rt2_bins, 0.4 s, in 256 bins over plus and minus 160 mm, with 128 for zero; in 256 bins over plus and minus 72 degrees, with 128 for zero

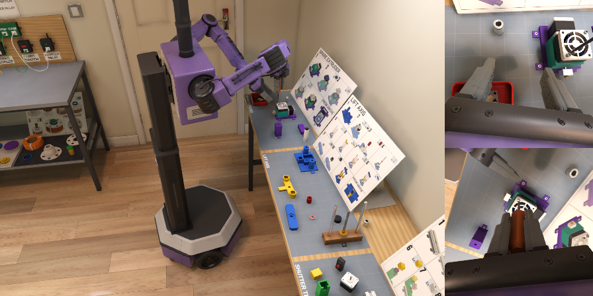R 511 44 161, 0 0 -100, 86 51 0, 20. L 498 126 69, 62 -27 -73, -40 -92 0, 70. Base. Camera -204 -1418 1119, 20 74 -64, 95 -30 -5

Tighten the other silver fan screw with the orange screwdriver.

0 127 128 128 128 128 206 255 128 128 128 128 128 128 66 128 128 128
